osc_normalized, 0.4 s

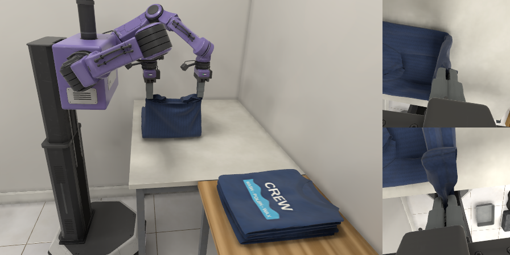R 289 -3 229, 0 0 -100, 14 -99 0, 7. L 521 27 229, 0 0 -100, 13 -99 0, 4. Base. Camera 343 -1170 638, 11 89 -44, 99 -9 6

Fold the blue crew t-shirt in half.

[-0.002, -0.005, -0.001, 0.000, 0.000, -0.011, 0.87, -0.003, -0.014, -0.001, 0.000, 0.002, -0.011, 1.00, 0.000, 0.000, 0.000]
